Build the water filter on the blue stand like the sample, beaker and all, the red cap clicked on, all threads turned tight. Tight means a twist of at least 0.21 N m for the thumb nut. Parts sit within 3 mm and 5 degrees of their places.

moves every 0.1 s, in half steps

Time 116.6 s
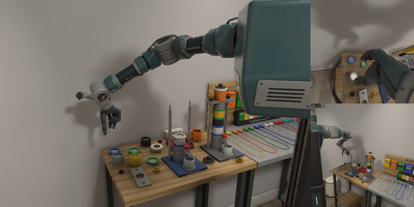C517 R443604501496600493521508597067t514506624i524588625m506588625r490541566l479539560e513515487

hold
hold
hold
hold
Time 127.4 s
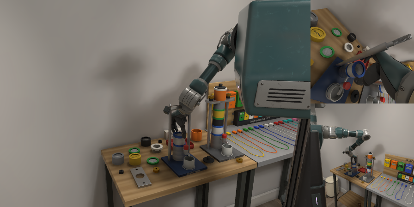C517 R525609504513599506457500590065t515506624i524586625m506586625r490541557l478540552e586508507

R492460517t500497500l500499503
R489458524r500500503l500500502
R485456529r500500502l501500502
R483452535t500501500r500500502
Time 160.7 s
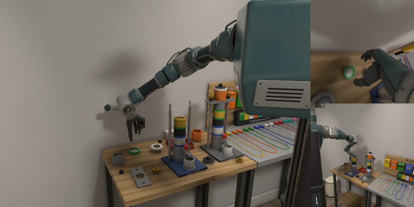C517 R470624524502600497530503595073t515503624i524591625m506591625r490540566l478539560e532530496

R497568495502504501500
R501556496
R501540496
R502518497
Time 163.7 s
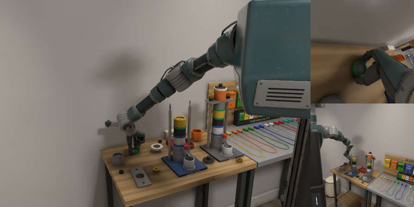C517 R470643524501600497532503595055t515510624i524580625m506580625r490540566l478539560e526542486

Rt500505500i500498500m500499500
Rt500516499i499493499m500496499r500500498l501500498
Rt501525497i499489498m500492498r500500497
R502496497t501524496i499489498m500490497l501500497
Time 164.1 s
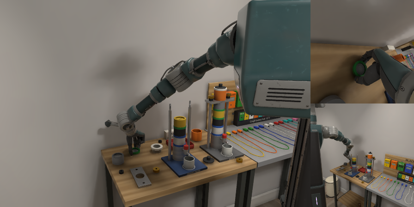C517 R470643524501600497532503595052t515512624i524579626m506579625r490540564l479539558e526542486

R501486498t502524496i499487498m500488497r500500497
R501474498m500487497r500500497l501500497
R501454498t501524496r500500497
R502434497m500488497r500500497l500500498
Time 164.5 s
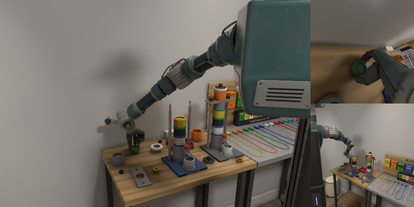C517 R470638524501600497532503595051t515513624i524578625m506579625r490540561l479539555e527539489

R503410500r500500497l500500498
R503396500
R501402498r500501498l500501498
R502418497
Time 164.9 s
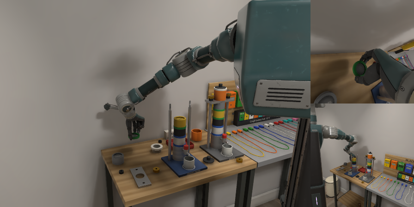C517 R470619524500600497532502595051t515513625i524578625m506579625r491540558l479540553e534528497

R511432496500494497500
R522436497500486497500r499501499l500501499
R545438495500472500500
R565436492500462500500
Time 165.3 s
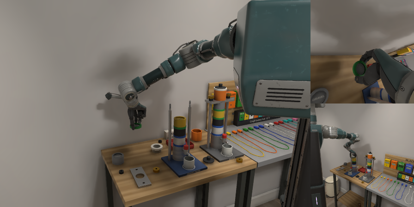C517 R474606524502600498522502598051t515513625i524578625m506579625r490541557l478541552e543520503

R585432488500452500500r500501499l500501499
R599430484498446499500
R606430479498444499500
R607434477500446500500
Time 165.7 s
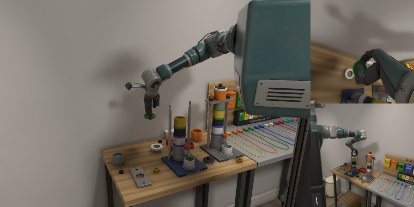C517 R493592521502600499486501599051t515513625i524578625m506579625r490542556l478542551e571510509

R607440477500454500500
R605446476500464500500
R593460472498476499500e622468464
R580474466498484499500e597480461
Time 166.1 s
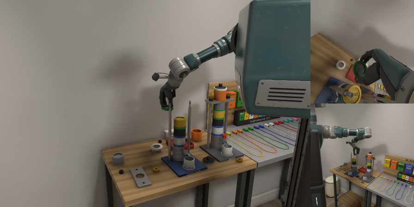C517 R514582517502600502460499592051t515513625i524578625m506579625r490542556l478542551e599501503

R558494459497490500500
R541508454
R527516450
R521520453
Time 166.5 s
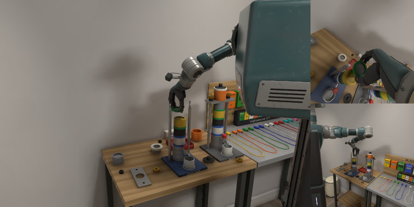C517 R523582509502600501456500590051t515513625i524578625m506579625r490542556l478542551e608499499

R516522464
R511522476
R506514487
hold
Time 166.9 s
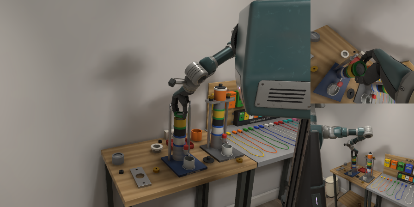C517 R526586503502600500457500590051t515513625i524578625m506579625r490542556l478542551e607499500

hold
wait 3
R498500499
R497502500
hold
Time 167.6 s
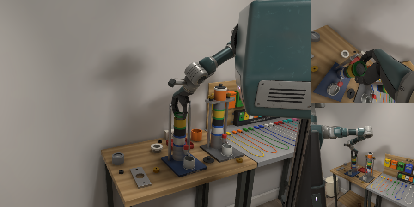C517 R526586504502600500457500590051t515513625i524578625m506579625r490542556l478542551e607499500

R500500497
hold
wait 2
R500500497
R498506496
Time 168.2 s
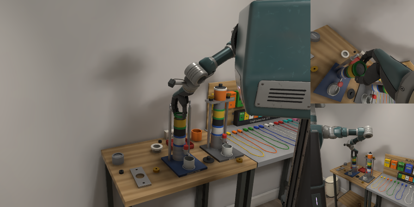C517 R526587503502600500457501590051t515513625i524578625m506579625r490542556l478542551e607499500

R500512497
R500516497
R501514498
hold
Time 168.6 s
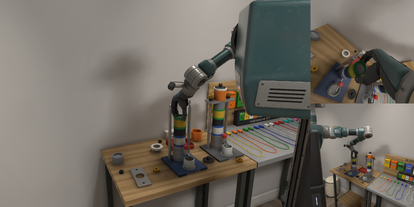C517 R525590503502600500456501590051t515512624i524578625m506579625r490542556l478542551e605500501

hold
Rt501518497i499491499m500491498r500501500
R500500497t500506500i500497500m500497500
Rt500499500i500501500m500501500r500499500
Rt500499500i500501500r500499500
Rt500499500i500502500m500502500
R500496497t500498500i500502500m500502500
R499486502t500495500i500507500m500506500r500500501l500499501
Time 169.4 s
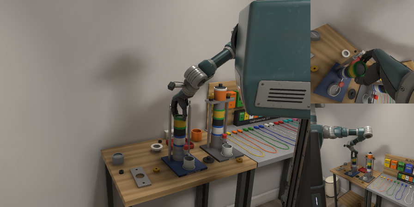C517 R525589503502600500457501590056t515510625i524581625m506581625r490542556l478542551e605500501

R495474509t500492500i500509500m500509500r500499504
R490468520t500495500l501498505
R484468530m500504500r500499507l500499503
R478470544l501499506
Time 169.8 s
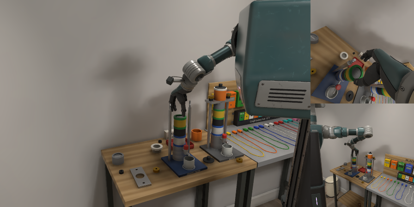C517 R523584507502600500456500590071t515503625i524590626m506590625r490541561l478540555e607499500

R475472551r500500504
R471478543r500500502l501499504
R465488531r500500502
R442500518
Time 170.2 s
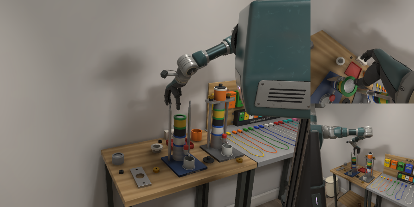C517 R518580516502600500456501590071t515503624i524590626m506590625r490540565l479539559e605499501

R417512511
R394524503
R384534495501496498500
R384544482502490497500
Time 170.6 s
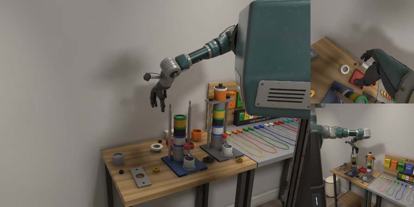C517 R498584518502600500456501590071t515503624i524590626m506590625r490540566l479539559e585505507

R390552472504486498500e380530513
R397562462505480497500
R402566456507476495500
R410576452506474492500
